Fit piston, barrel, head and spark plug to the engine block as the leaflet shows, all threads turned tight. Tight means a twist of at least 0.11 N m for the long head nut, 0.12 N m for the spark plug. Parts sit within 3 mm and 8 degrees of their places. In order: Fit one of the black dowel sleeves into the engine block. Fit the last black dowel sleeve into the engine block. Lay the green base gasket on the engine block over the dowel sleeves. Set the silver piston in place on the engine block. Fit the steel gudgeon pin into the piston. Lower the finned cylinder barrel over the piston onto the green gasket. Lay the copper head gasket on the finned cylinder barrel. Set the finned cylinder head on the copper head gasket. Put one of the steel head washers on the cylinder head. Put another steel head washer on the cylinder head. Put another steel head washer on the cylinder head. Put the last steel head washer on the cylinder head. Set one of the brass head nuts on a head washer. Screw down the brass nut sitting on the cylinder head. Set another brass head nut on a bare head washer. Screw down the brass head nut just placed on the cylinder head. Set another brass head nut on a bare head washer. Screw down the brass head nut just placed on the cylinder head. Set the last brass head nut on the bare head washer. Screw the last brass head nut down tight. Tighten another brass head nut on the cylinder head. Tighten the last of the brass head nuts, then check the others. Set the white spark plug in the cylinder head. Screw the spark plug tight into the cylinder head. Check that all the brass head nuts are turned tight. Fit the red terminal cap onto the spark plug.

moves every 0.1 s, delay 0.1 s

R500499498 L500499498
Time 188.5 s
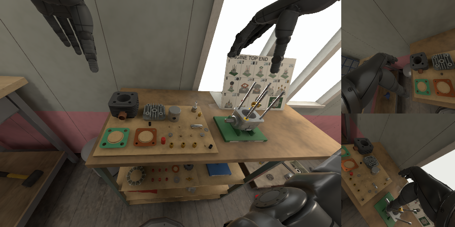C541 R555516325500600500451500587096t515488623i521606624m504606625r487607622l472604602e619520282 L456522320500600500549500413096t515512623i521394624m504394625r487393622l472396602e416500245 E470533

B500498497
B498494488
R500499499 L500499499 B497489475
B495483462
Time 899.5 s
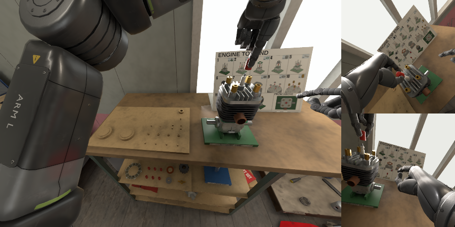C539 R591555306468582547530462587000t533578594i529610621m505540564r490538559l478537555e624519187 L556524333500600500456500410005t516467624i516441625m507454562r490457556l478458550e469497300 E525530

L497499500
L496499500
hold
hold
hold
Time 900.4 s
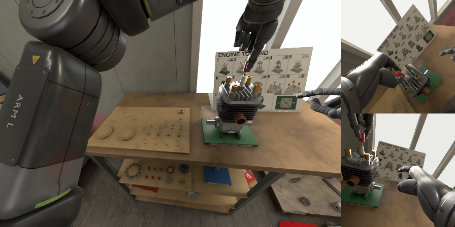C539 R591555306468582547530462587000t533578594i529610621m505540564r490538559l478537555e624519187 L556526332500600500456500410005t516467624i516441625m507454562r490457556l478458550e468498301 E525530

hold
hold
L498503499t503472489i505526488m500501501l501501501
L498508499t506460479i508537478
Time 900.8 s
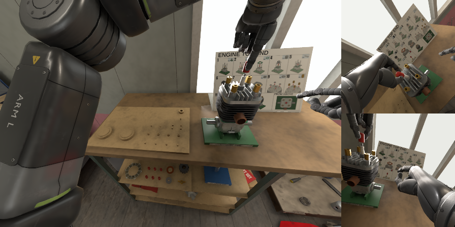C539 R591555306468582547530462587000t533578594i529610621m505540564r490538559l478537555e624519187 L556526332500600500456500410004t514467624i516441625m507455563r490457556l478458551e468498301 E525530

L498509500t506460478i508538477
L499509500t506459478i508539477
L499512500l500499500
L499515501i508539476
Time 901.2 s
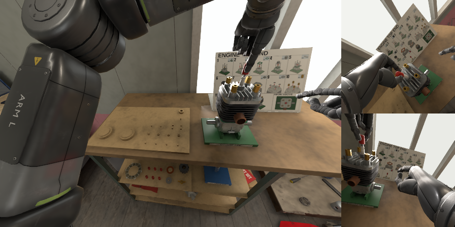C539 R591555306468582547530462587000t533578594i529610621m505540564r490538559l478537555e624519188 L556528333501600501456501410002t514465624i516441625m507455563r490457556l478459551e467498302 E525530

L499517502
L499520502
hold
hold
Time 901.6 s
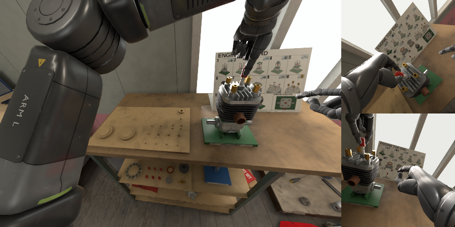C539 R592555306468582547530462587000t533578594i529610621m505540564r490538559l478537555e624519188 L556530333501600501456502410002t514465624i516440625m507455563r489457556l478458551e467499303 E525530

hold
L498507501
L498503501
L498499501e502497497
L498496500
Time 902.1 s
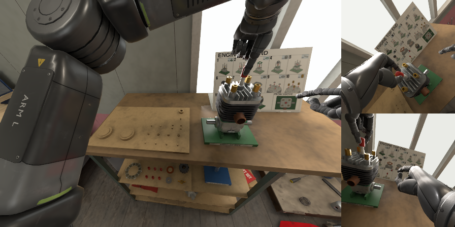C539 R591555306468582547530462587000t533578594i529610621m505540564r490538559l478537555e624519188 L556530333500600500456500410002t514465624i516440625m507455563r489457556l478458551e467499303 E525530

L498496500
L498496500
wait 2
L498498500t505469486i506531485m500500499
L498499500t502489496i502511496m500500499
Lt500501500i500499500m500500501
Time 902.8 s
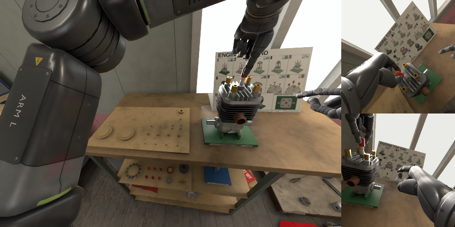C539 R591555306468582547530462587000t533578594i529610621m505540564r490538559l478537555e624519187 L556530332500600500456500410002t514466624i516441625m507455563r489457556l478458551e467498302 E525530

Lt500501500i500499500m500500501
Lt500501500i500498500
Lt500501500i500498500
Lt500506500i500495500m500500501r500501501l500501501
Lt500510500i499491500m500502504r500500503l500500503
